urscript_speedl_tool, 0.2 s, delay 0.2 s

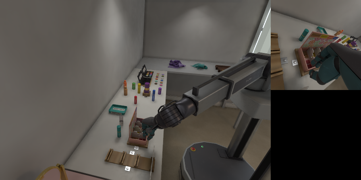R 72 529 527, -2 100 1, -48 -2 88, 14, tips 15 33 122, 24 62 123, 6 62 123, -8 31 78, -18 32 70. Base. Camera 1391, 1 46 89, 100 -2 0

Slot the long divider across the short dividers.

speedl(in_tool([0.033, -0.087, 0.006, 0.00, -0.05, -0.70]), a=5)
rq_move(217)
set_thumb([0.000, 0.000, 0.000])
set_index([0.000, 0.000, 0.000])
set_middle([0.000, 0.000, 0.000])
set_ring([0.000, 0.000, 0.000])
set_little([0.000, 0.000, 0.000])
set_base([0.000, 0.000, 0.00])
